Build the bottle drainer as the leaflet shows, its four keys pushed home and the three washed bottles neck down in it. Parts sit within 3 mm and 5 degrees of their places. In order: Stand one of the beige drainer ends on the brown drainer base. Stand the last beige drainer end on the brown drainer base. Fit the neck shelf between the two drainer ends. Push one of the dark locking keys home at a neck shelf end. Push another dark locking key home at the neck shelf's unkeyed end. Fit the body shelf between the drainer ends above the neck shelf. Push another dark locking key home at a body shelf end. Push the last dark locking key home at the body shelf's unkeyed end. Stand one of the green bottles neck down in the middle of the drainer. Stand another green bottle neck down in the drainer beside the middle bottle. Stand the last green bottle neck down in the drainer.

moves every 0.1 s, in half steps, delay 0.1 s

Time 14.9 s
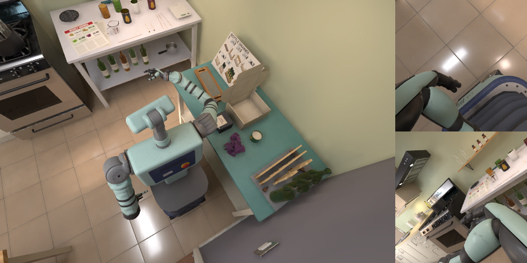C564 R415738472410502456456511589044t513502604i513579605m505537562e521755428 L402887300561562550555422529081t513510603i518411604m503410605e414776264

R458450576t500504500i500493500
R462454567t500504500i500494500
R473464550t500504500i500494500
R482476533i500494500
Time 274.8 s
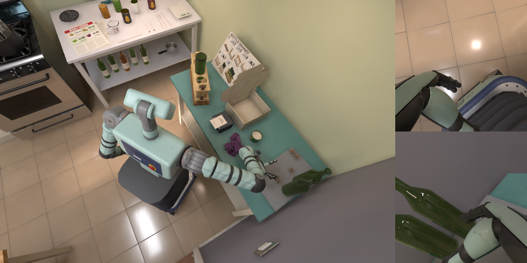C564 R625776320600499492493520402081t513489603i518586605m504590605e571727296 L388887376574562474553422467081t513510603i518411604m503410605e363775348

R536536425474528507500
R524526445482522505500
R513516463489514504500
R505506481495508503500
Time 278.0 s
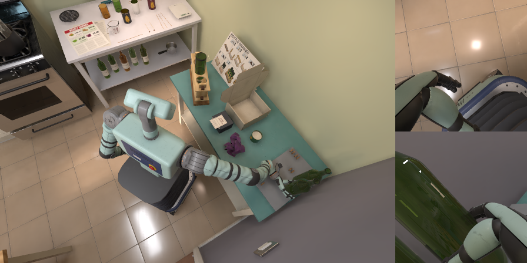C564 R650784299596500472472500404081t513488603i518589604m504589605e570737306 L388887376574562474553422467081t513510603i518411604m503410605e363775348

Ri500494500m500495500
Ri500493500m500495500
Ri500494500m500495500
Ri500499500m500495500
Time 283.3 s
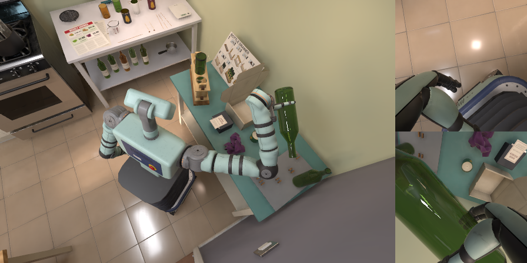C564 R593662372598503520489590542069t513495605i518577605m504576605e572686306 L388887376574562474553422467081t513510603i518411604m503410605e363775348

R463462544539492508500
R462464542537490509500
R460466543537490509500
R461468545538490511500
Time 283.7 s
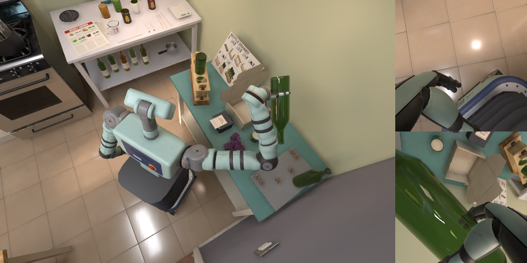C564 R586656381596503526480575564069t513495605i518577605m504576605e573686313 L388887376574562473553422467081t513510603i518411604m503410605e363775348

R461470545538490511500e506514547
R459472546538490511500e504516553
R457474549536490512500e503516554
R455476550537490513500t496532501e500518557
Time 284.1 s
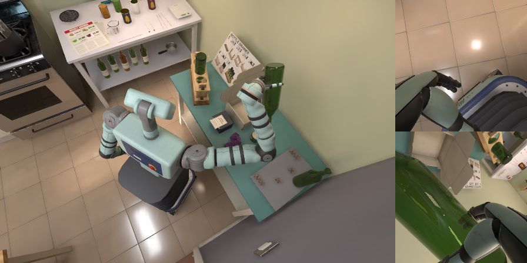C564 R577650393594503535468547582069t513495605i518576605m504576605e574690326 L388887376574562474553422467081t513510603i518411604m503410605e363775348

R453478551536488514500
R452482554536488514500
R448484559536488514500
R444488564534486515500
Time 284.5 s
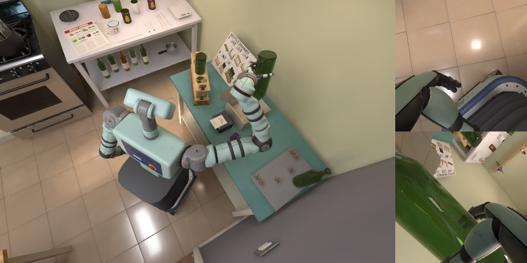C564 R566647406590504544457518588069t511495604i518576605m504576605e572694339 L388887376574562473553422467081t513510603i518411604m503410605e363775348

R436496575531484515500e479528576
R431504582523482512500e473530579
R427512587513482507500t500532501e469526575
R427520587505482502500
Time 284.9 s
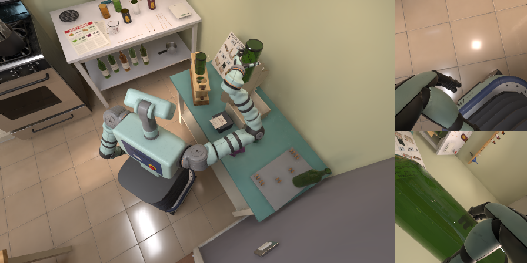C564 R552649425583504555445498584069t511495604i519576605m504576605e566700356 L388887376574562473553422467081t513510603i518411604m503410605e363775348

R428530584502480499500
R430538580502480499500
R434546578500482500500
R438554578499482498500t501532501
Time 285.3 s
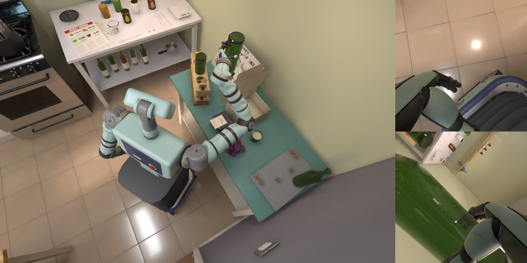C564 R536657445575504566434496575069t511495604i519576605m504576606e559705368 L388887376574562473553422467081t513510603i518411604m503410605e363775348

R439560575499482498500
R440564573499484498500
R443568571499484498500
R444572568500484500500
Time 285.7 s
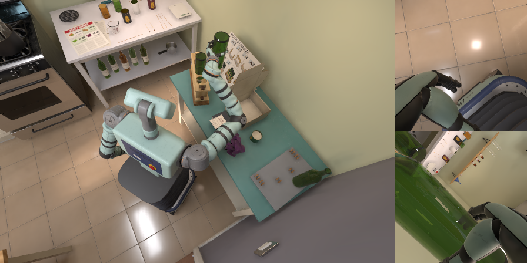C564 R522672463566504575425497566068t513495604i518576605m504576606e551714376 L388887376574562473553422467081t513510603i518411604m503410605e363775348

R447576564500484500500
R452576561500486500500
R459572553499488498500
R466560542499490498500t501531501
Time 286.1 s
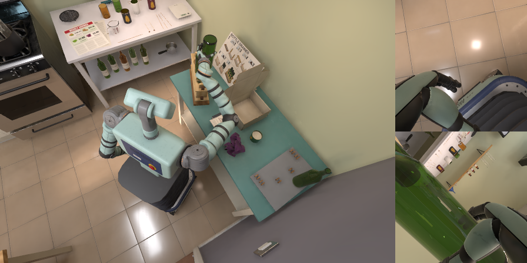C564 R511689478558503581419497559068t513495604i518576605m504576606e544723380 L388887376574562473553422467081t513510603i518411604m503410605e363775348

R475544530500492500500
R486526517500494500500
R496508505
hold
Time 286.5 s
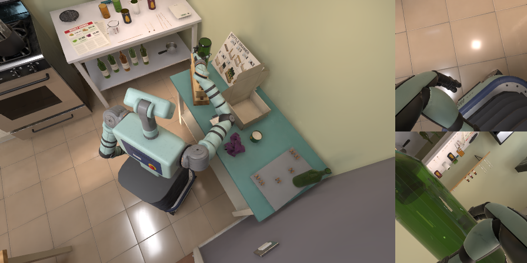C564 R507696483555503583417497555068t515495604i518575605m504575606e541726381 L388887376574562473553422467081t513510603i518411604m503410605e363775348

R502496495
hold
R502504495499500498500t498531502
R504524491501500493500
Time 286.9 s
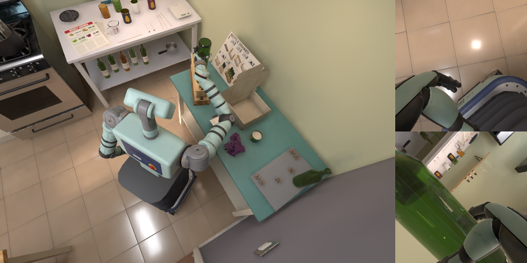C564 R507697483555503583417498555068t515495604i518575605m504575606e541727381 L388887376574562473553422467081t513510603i518411604m503410605e363775348

R505546488502500492500
R504566491
R502576495t498532502i499472497m500487499
R500572496
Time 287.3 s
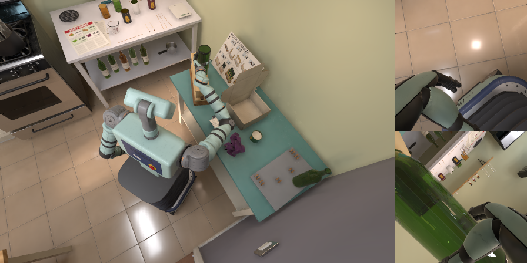C564 R508710481555500584416500555069t514493604i518575605m504575606e542734378 L388887376574562473553422467081t513510603i518411604m503410605e363775348

R500558496
R500544496
R501534497
R501526497
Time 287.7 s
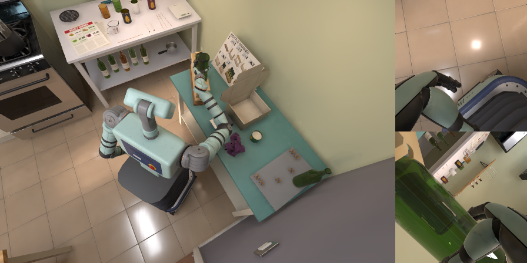C564 R508724481555500583417500555069t514493604i519575605m505575606e540744374 L388887376574562473553422467081t513510603i518411604m503410605e363775348

R498520497
R498508497499500498500
hold
hold
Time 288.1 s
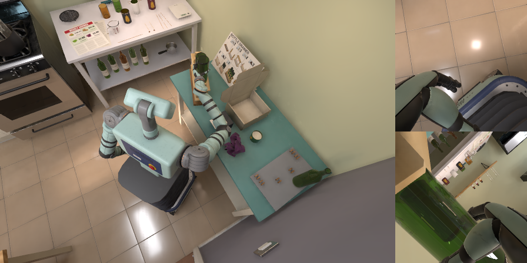C564 R507727481555500584416501555069t514493604i519575605m505575606e540746373 L388887376574562473553422467081t513510603i518411604m503410605e363775348

hold
hold
R502494495
R502494492
hold
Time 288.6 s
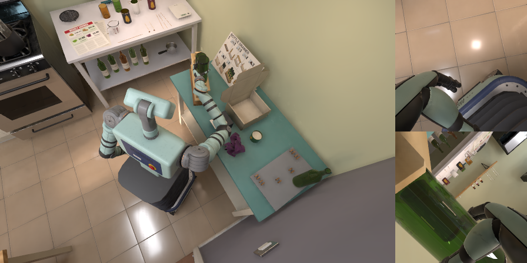C564 R508727481555500584416501555069t514493604i519575605m505575606e540746373 L388887376574562473553422467081t513510603i518411604m503410605e363775348

hold
R498496501501500502500
R497498502502500503500
R497498499
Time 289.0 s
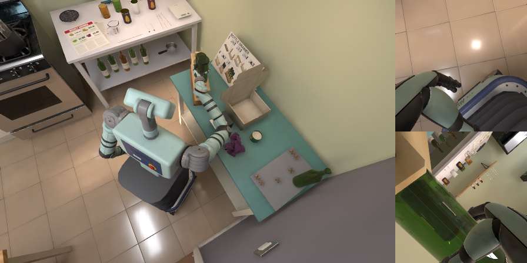C564 R507727481555500584416500555069t514493604i519575605m505575606e539747373 L388887376574562473553422467081t513510603i518411604m503410605e363775348

hold
hold
R498500497502500499500
R498504497
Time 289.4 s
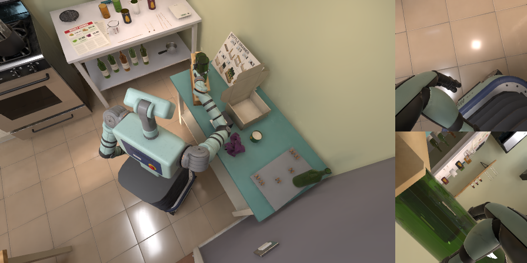C564 R507728482555500584416499555069t514493604i519575605m505575606e539747373 L388887376574562473553422467081t513510603i518411604m503410605e363775348

R498506497502500499500
R501508497
hold
hold
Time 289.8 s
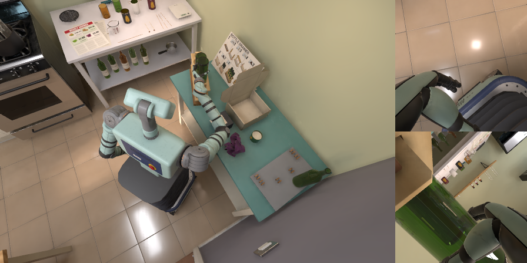C564 R507730482555499584416499555069t514493604i519575605m505575606e538749372 L388887376574562473553422467081t513510603i518411604m503410605e363775348

hold
R500504496
R500512496
R498516497
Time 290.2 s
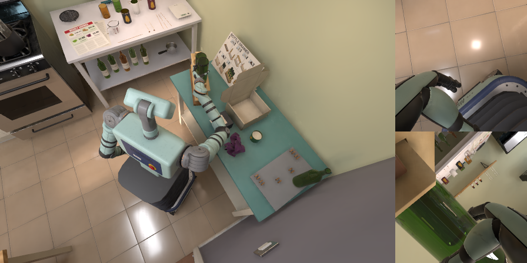C564 R507732482555499584416499555069t514493604i519575605m505575606e538750371 L388887376574562473553422467081t513510603i518411604m503410605e363775348

R499516498
R501514497
R502514495
R500514496
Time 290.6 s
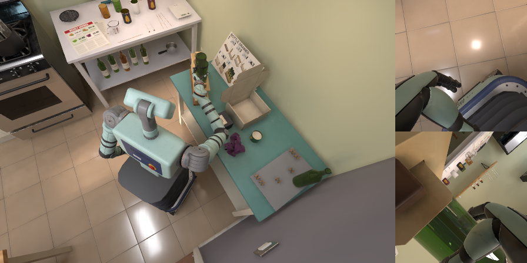C564 R507736482555499584416499555069t514493604i519575605m505575606e536753370 L388887376574562473553422467081t513510603i518411604m503410605e363775348

R501512497
hold
hold
R498494497
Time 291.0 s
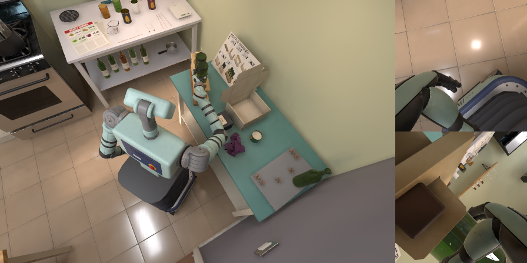C564 R507739482555499584416499555069t514493604i519575605m505575606e536754370 L388887376574562473553422467081t513510603i518411604m503410605e363775348

hold
hold
hold
R501496497
R503498496
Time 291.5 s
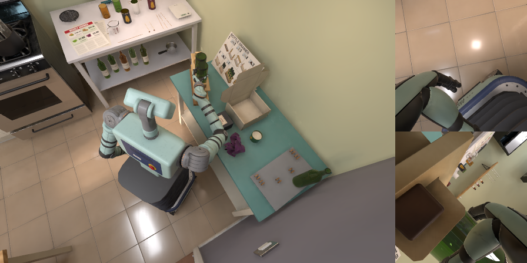C564 R507739482555499584416499555069t514493604i519575605m505575606e536754370 L388887376574562473553422467081t513510603i518411604m503410605e363775348

hold
R500496496
R500498496
hold
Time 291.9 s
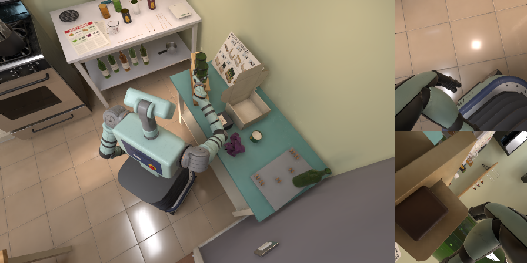C564 R507740481555499584416499555069t514493604i519575605m505575606e536755369 L388887376574562473553422467081t513510603i518411604m503410605e363775348

R501498497
R501498497
R501498497
R500500496
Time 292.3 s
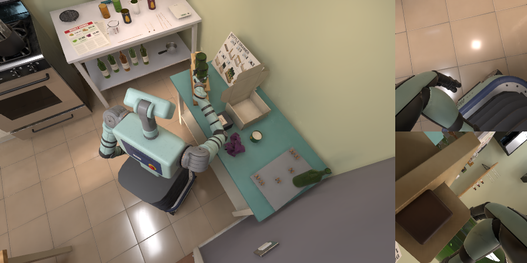C564 R507741482555499584416499555069t514493604i519575605m505575606e536755369 L388887376574562473553422467081t513510603i518411604m503410605e363775348

hold
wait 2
Rt500523503i498478499m500490499
R501498497t500508502i499493501m500497500
Rt500499500i500501500m500501500
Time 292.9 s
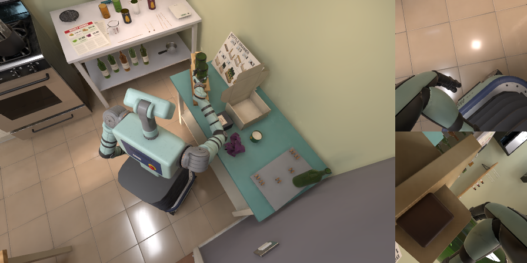C564 R507741481555499584416499555073t512491604i518577606m504576606e535755369 L388887376574562473553422467081t513510603i518411604m503410605e363775348

Ri501501500m500501500
Rt501500500i501501500m500501500
Rt501500500i500501500m500502500
Rt501499500i500506500m500507500
Ri499509499m500514499
Ri499509499m500511499
Rt500501500m499506499
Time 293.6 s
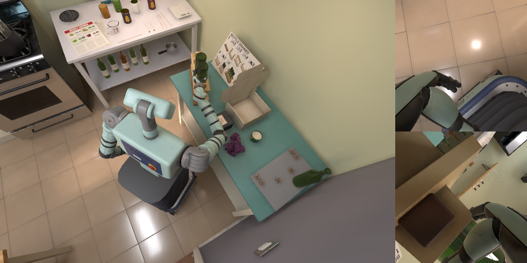C564 R507741481555499584416499555081t513488603i518586605m504587606e535755369 L388887376574562473553422467081t513510603i518411604m503410605e363775348

R498496497
R490496483
R481496467
R475498459
